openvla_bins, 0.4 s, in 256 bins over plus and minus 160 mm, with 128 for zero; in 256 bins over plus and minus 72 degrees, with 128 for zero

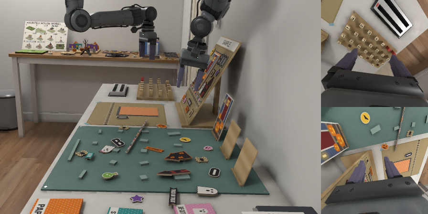R 97 -78 1140, -21 92 32, -98 -18 -10, 55. L -70 -262 1641, -4 96 29, -53 -26 81, 94. Base. Camera 1214, 4 -96 -29

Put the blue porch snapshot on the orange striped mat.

195 124 81 126 134 112 149 128 128 128 128 128 128 255 128 128 128
